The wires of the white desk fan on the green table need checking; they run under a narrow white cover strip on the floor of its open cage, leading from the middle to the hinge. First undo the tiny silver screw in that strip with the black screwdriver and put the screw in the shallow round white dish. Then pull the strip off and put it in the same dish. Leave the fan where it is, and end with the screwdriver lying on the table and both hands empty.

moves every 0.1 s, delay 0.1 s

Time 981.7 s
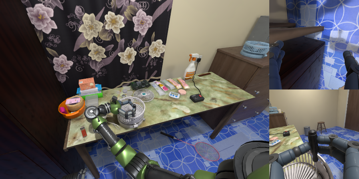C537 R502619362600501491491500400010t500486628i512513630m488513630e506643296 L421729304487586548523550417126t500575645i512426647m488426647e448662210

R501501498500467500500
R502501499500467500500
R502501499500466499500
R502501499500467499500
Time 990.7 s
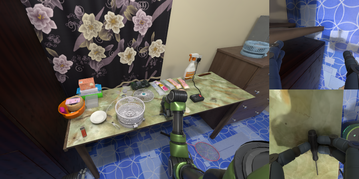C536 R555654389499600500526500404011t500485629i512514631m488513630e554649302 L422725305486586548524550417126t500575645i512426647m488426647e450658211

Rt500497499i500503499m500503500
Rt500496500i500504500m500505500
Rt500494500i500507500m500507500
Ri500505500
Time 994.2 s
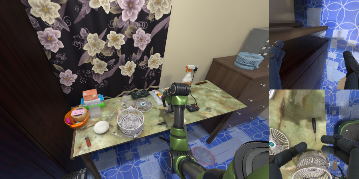C538 R555646387499600500526500403026t500478630i512521631m488521630e555650307 L422727305486587548523550417126t500575645i512426647m488426647e449663210

R500471499e499472501 L499471499e500472501
R500471499e499472500 L499472499e500472501
R500472499e499472500 L500473499e500472501
R500472499e499472500 L500472499e500472501
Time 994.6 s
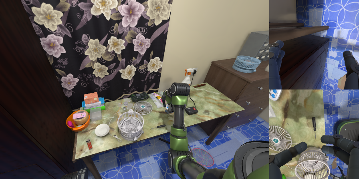C537 R555644387499600500525500403026t500478630i512521631m488521630e554648306 L421724304486586548523550417126t500575645i512426647m488426647e448661209

R500474499e499473499 L500474499e500472501
R500478499e499474497 L500478499e500472501
R499484499e499480497 L500485499e500479501
L500491500
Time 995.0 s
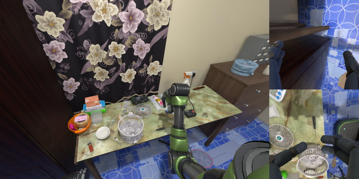C537 R551648383499600500526500403026t500478630i512521631m488521630e551651303 L418728300486586548523550417126t500575645i512426647m488426647e445664205

hold
R500498499
hold
hold
Rt500499500i500501500m500501501
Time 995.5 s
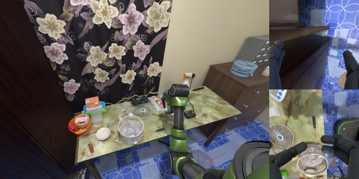C538 R553646386499600500526500404026t500478630i512521631m488521630e553648305 L421727302486586548524550417126t500575645i512426647m488426647e449660208

Rt500492507i500508507m500507507
Rt500475516i500524516m500524516
Rt500458516i500537516m500536516
Rt500457508i500540509m500540509
Rt500471501
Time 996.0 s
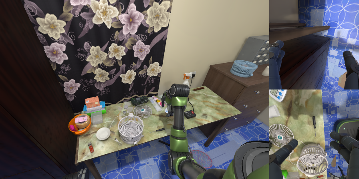C538 R553646386499600500526500404085t500447647i512550647m488549647e553648305 L421727302486586548524550417126t500575645i512426647m488426647e449660208

Rt500486498i500514499
Rt500495499i500509499m500509499
hold
R500498499500500499500t500505500i500496499m500495499 L500498499t500495500i500505500m500505500
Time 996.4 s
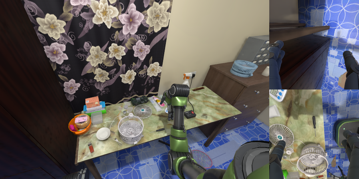C538 R553646386499600500526500404126t500425645i512572647m488572647e553648305 L421727302486586548524550417126t500575645i512426647m488426647e449660208

R500496498501497498500t500513500i500489500m500488500 L501494502503498500500
R501493497502492497500i500489500 L504486505507494500500t500495500i500505500m500505500
R500490496505484495500t500511500i500490500m500489500 L508473509513489499500t500496500i500504500m500504500
R496489495506475493500t500511500i500490500m500489500 L513459512518484498500t500495500i500505500m500505500
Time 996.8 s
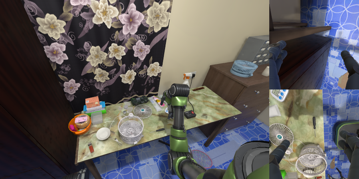C538 R553645386501600501531501405107t500437646i512562647m488561647e553648305 L421724304484584551527554420121t500570646i512432647m488432647e449660207

R480495496505465491500t500512500i500490500m500489500 L517444512523479495500
R463503498503458491500t500511500i500490500m500489500 L521434511526476492500t500496500i500504500m500504500
R446513499501454492500t500511500i500490500m500489500 L523428508527475488500t500496500i500504500m500504500
R436519499500454493500t500512500i500489500m500489500 L525426504527475484500t500496500i500504500m500504500
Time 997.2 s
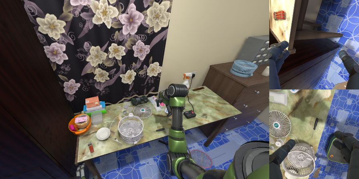C538 R546644385509599509565501424082t500450646i512551647m488549647e552648304 L426706308474571566546569444110t500564646i512437647m488437647e450658198

R432523496499454495500t500512500i500489500m500489500 L526425500526475479500t500496500i500504500m500504500
R430524493499456497500t500512500i500489500m500488500 L527426498524475475500t500496500i500504500m500504500
R431526489499457499500t500512500i500488500m500488500 L528431498521475470500t500496500i500504500m500504500
R432528486499458500500t500512500i500488500m500488500 L528438500519475466500t500496500i500504500m500504500
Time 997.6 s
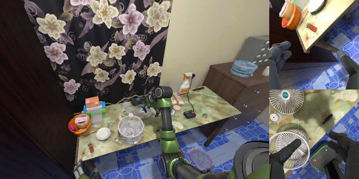C538 R525652384510599513594495465055t500464646i512538647m488535647e545649303 L435682309468558575573566481100t500559646i512442647m488442647e448654187

R435531483498459501500t500512500i500487500m500487500 L528450503515476463500t500496500i500504500m500504500
R440534480498460502500t500513500i500487500m500487500 L529461508512477461500t500496500i500504500m500504500
R450536478497465503500t500513500i500487500m500487500 L529473514507479459500t500496500i500504500m500504500
R462535479496471504500t500506500i500487500m500494500 L530483519504480458500t500496500i500504500m500504500
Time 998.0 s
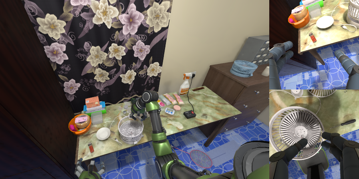C537 R504662379503599514599495511026t500479646i512523647m488521647e539649301 L444666311470558576594532513091t500555646i512446647m488446647e445653183

R475528482496479503500t500506499i500493499m500494499 L531493526501481457500t500496500i500505500m500505500
R485519487497486503500t500502499i500498499m500498499 L532500532499483456500t500496500i500505500m500505500
R492510492t500507498i500496498m500494498 L532505539496484456500t500496500i500505500m500505500
Rt500501500i500499500m500499500 L532508543494485456500t500496500i500505500m500505500
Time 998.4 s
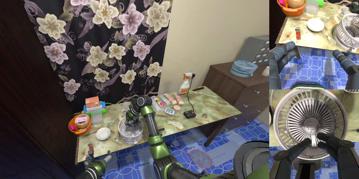C538 R495671373497599510594499534012t500485645i512515646m488514646e537650299 L454664320485568572593485534082t500550646i512451647m488451647e444656190

Rt500505498i500495499m500496499 L533507547492486456500t500496500i500505500m500505500
Rt500510496i500491497m500492497 L533504548492487456500t500496500i500505500m500505500
Rt500501500i500499500m500499500 L532500546492489458500t500496500i500505500m500505500
Rt500495502i500502501m500502501 L530496542492491462500t500495500i500505500m500505500
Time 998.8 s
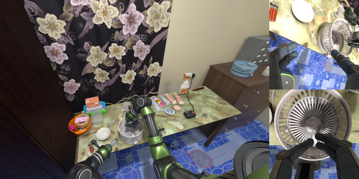C538 R495672373496599510594500535000t500493642i512508645m488509645e537651298 L465667335509575565569448550072t500546646i512457647m488457647e444660205

L525493535493493468500t500495500i500505500m500505500
L521492528495495474500t500495500i500505500m500505500
L514493520496496481500t500495500i500505500m500505500
L510494513498497487500t500495500i500505500m500505500
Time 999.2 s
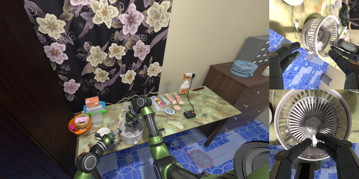C538 R495672373496599509594500535008t500487645i512512646m488512646e537651298 L473665346531573561543432559061t500540646i512462647m488462647e444661218

Lt500495500i500505500m500505500
Lt500495500i500505500m500505500
L501499500500500499500t500495500i500505500m500505500
Lt500495500i500505500m500505500
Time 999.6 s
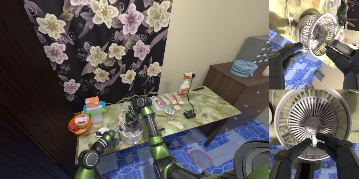C538 R495672373496599509594500535008t500486645i512512646m488512646e537651298 L475664349536571561536429561049t500534646i512468647m488468647e445662221

Lt500495500i500505500m500505500
Lt500494500i500505500m500505500
Lt500494500i500505500m500505500
Lt500494500i500505500m500505500
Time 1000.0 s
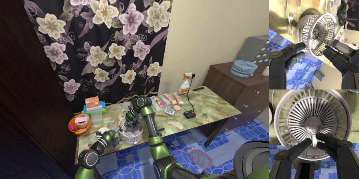C538 R495672373496599509594500535008t500486645i512512646m488512646e537651298 L475664349536571561536429561038t500528646i512473647m488473647e445662221

Lt500494500i500505500m500505500
Lt500494500i500505500m500505500
Lt500494500i500505500m500505500
Lt500494500i500505500m500505500
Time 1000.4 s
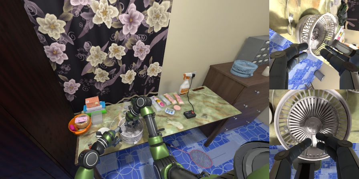C538 R495672373496599509594500535008t500486645i512512646m488512646e537651298 L475664349536571561536429561025t500521646i512479647m488479647e445662222

Lt500494500i500505500m500505500
Lt500494500i500505500m500505500
Lt500494500i500505500m500505500
Lt500494500i500506500m500506500
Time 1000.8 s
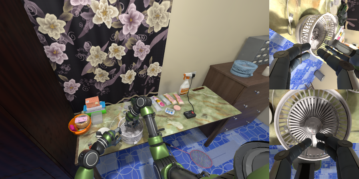C538 R495672373496599509594500535008t500486645i512512646m488512646e537651298 L475664349536571561536429561012t500514646i512485647m488485647e445662222

Lt500494500i500506500m500506500
Lt500494500i500506500m500506500
R500501499 L500500500i500506500m500506500
R500503498498499499500 L501501501t500499500i500503500m500503500
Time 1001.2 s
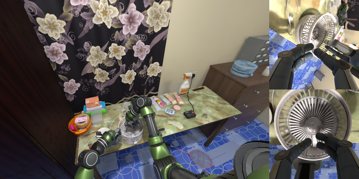C538 R495672373496599509594500535008t500486645i512512646m488512646e537651298 L475664349536571561536429561000t500507646i512491647m488491647e445662222

R501509496496499498500 L503504505t500495498i500504499m500504499
R501514494493499497500 L506507509t500491496i500506497m500506497
R502520492491500496500 L508510513t500487493i500510495m500510495
R503524491489500496500 L510512515t500492496i500506497m500506497
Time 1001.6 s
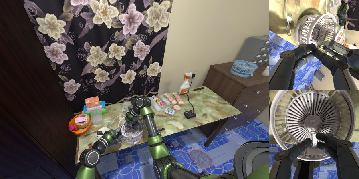C538 R495675372499600504593500536008t500486645i512512646m488512646e537650298 L476666351536571561536429561000t500503645i512495646m488495646e445662223

R503526491489500495500 L510514515t500499500i500501500m500501500
R503526491489500496500 L509514514
R503524491491500496500 L507514511
R503522492493500497500 L504513506t500499499
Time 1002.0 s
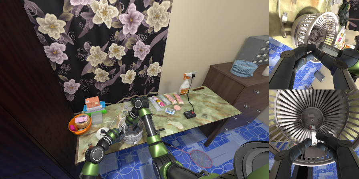C538 R496684369504600492593499536008t500486645i512512646m488512646e536650299 L479670356536571561536429561000t500503645i512494646m488494646e445661227

R502517493495499498500 L502510503
R501512495 L501507500
R501507497498500499500 L500506499i500502499m500502499
R501505498 L500505499
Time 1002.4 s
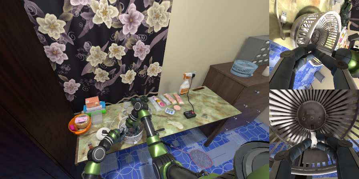C538 R497689367506599486593499537008t500486645i512512646m488512646e536650300 L480674358536571561536429561000t500504645i512495646m488495646e445661228

R500503499
L500502499
hold
hold
hold
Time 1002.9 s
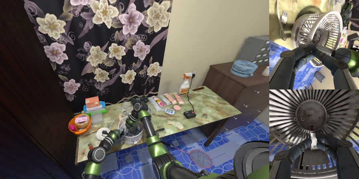C538 R497691366507599486593499536008t500486645i512512646m488512646e536649300 L480675358536571561536429561000t500504645i512495646m488496646e445661228

Rt500504500i500496500m500496500
hold
Rt500504500i500496500
Rt500504500i500495500m500496500
Rt500504500m500501500
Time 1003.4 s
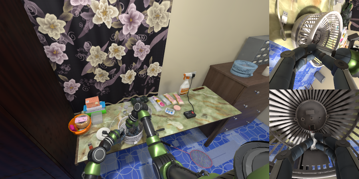C538 R497691367507599486593499536001t500490645i512508646m488509646e536649300 L480675358536571561536429561000t500504645i512496646m488496646e445661228

Rt500502500i500499500m500499500
R500500499t500502499i500498499m500497499
Rt500504497i500496498m500495498
R500499499
R500498499t500503499i500498499m500496499
R500497499i500498499m500497499
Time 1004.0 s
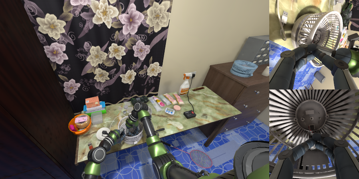C538 R497691367507599486593499536000t500495643i512505646m488507646e536649300 L480675358536571561536429561000t500504645i512496646m488496646e445661228

R500496499t500502499m500498499
R500496499t500504499i500496499m500497499
R500495499t500505498m500496499
R500495499t500505498i500495498m500496499
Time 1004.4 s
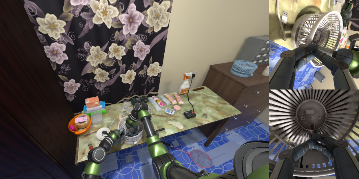C538 R497690366507599486593499536000t500495644i512504645m488505645e536649300 L480675357536571561536429561000t500504645i512496646m488496646e445661228

R500495499t500503499i500497499m500497499
R500494500t500500501i500499500m500500501
R500493500m500500501
R500492500m500499500
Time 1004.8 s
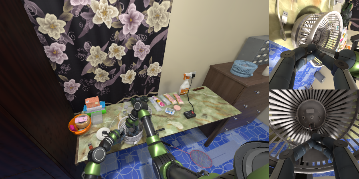C538 R497688366507599486593499536000t500495644i512504646m488505646e536649300 L480675358536571561536429561000t500504645i512496646m488496646e445661228

R500492500t500502499i500498499m500498499
R500493500
hold
hold
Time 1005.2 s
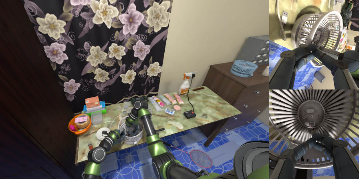C538 R497686367507599486593499536000t500495645i512504646m488505646e535649301 L480675358536571561536429561000t500504645i512496646m488496646e445661228

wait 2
Rt500501500i500499500m500499500
Rt500496500i500503500m500503500
Rt500492501i500507501m500507501
Rt500491500i500508500m500508500
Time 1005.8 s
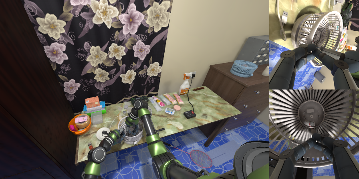C538 R497686367507599486593499536000t500494645i512505646m488505646e535649301 L480675357536571561536429561000t500504645i512496646m488496646e445661228

hold
Rt500497500
hold
hold
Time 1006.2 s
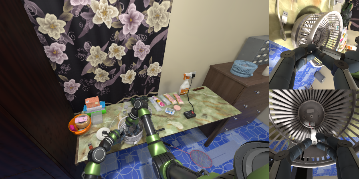C538 R497686367507599486593499536009t500486645i512512646m488513646e535649301 L480675357536571561536429561000t500504645i512496646m488496646e445661228

R500502499
R500505498
R500509498
R500511498
R501509498
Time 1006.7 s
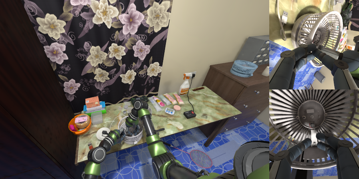C538 R497687367507599486593499536010t500486645i512513646m488513646e535649300 L480675357536571561536429561000t500504645i512496646m488496646e445661228

hold
R501502499
hold
hold
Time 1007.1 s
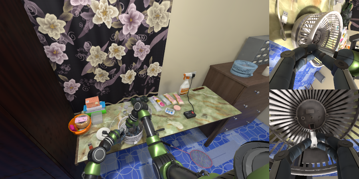C538 R497689366507599486593499536010t500486645i512513646m488513646e536649300 L480675357536571561536429561000t500504645i512496646m488496646e445661228

hold
R499501499
R499502499500500501500
R499503499
R500503499
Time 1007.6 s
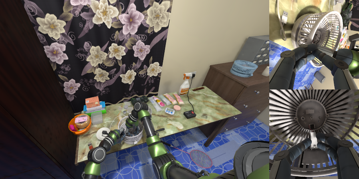C538 R497690366506599486593499536010t500486645i512513646m488513646e536650300 L480675358536571561536429561000t500504645i512496646m488496646e445661228

R500502499
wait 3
R500501499
hold
Rt500500501
hold
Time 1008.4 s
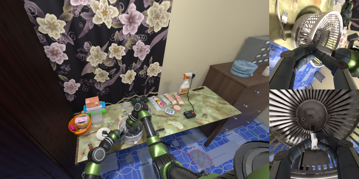C538 R497691366506599485593500536009t500486645i512513646m488513646e536650300 L480675358536571561536429561000t500504645i512496646m488496646e445661228

hold
Rt500505500i500496500m500496500
hold
Rt500505500i500496500m500496500
Rt500505500i500495500m500495500
Ri500495500m500501500
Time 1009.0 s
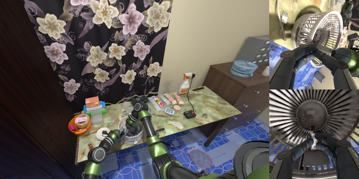C538 R497691367506599485593500536002t500491645i512509646m488510646e536650300 L480675358536571561536429561000t500504645i512496646m488496646e445661228

Rt500501500i500498500m500499500
Rt500504498i500497498m500496498
Rt500508495i500493496m500493497
Rt500512494i500491495m500490496
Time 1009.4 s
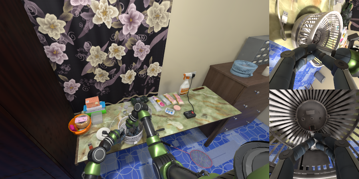C538 R497691367506599486593500536000t500493645i512508647m488510647e536650300 L480675358536571561536429561000t500504645i512496646m488496646e445661228

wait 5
R500500499
R500499499
R500498499
R500496499
R500495499
R500495499
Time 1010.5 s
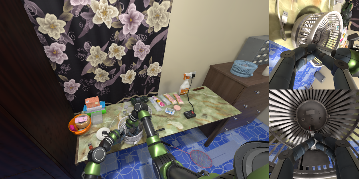C538 R497691366506599485593500536000t500493645i512508646m488510647e536650300 L480675357536571561536429561000t500504645i512496646m488496646e445661228

R500495499
R500495499
R500494500
R499493500
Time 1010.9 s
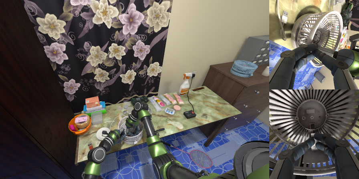C538 R497689366506599485593500536000t500493645i512508646m488510647e536649300 L480675357536571561536429561000t500504645i512496646m488496646e445661228

R499491501
R499491500
R500493500
hold
